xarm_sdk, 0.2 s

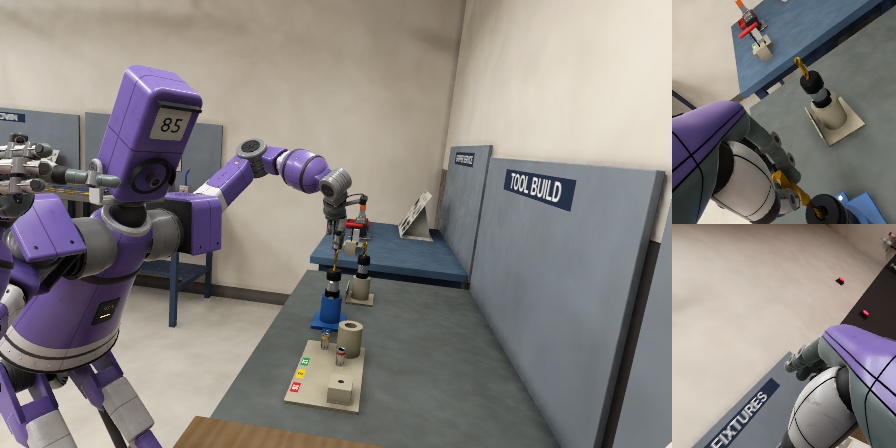R 458 -336 495, 92 39 10, 35 -89 28, 96, tips 15 -12 123, 21 106 124, 4 106 125, -13 107 122. L 362 528 251, 0 0 -100, 38 -93 0, 1, tips 15 -39 124, 24 -58 125, 6 -52 124, -10 -43 55. Base. Camera 915 -634 550, -43 89 -18, 89 45 10
right.set_servo_cartesian([457.6, -336.1, 495.1, 70.6, -73.0, 131.7])
right.set_gripper_position(850)
right.move_thumb(14.9, -11.9, 123.1)
right.move_index(21.1, 105.6, 124.2)
right.move_middle(3.9, 106.2, 125.3)
right.move_ring(-12.6, 106.7, 121.6)
left.set_servo_cartesian([362.5, 528.2, 250.9, -179.9, 0.1, 22.2])
left.set_gripper_position(12)
left.move_thumb(14.9, -38.6, 123.9)
left.move_index(24.4, -57.7, 125.5)
left.move_middle(6.4, -52.2, 124.5)
left.move_ring(-10.0, -43.1, 55.3)
base.move(0.0, 0.0, 0.0)

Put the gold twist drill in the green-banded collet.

right.set_servo_cartesian([457.7, -336.3, 495.0, 70.6, -73.0, 131.7])
left.set_servo_cartesian([362.5, 528.2, 244.9, -179.9, 0.1, 22.2])
left.set_gripper_position(0)
left.move_thumb(16.5, -45.8, 121.7)
left.move_index(21.8, -50.3, 122.8)
left.move_middle(6.6, -52.3, 124.5)
left.move_ring(-10.0, -43.1, 55.2)
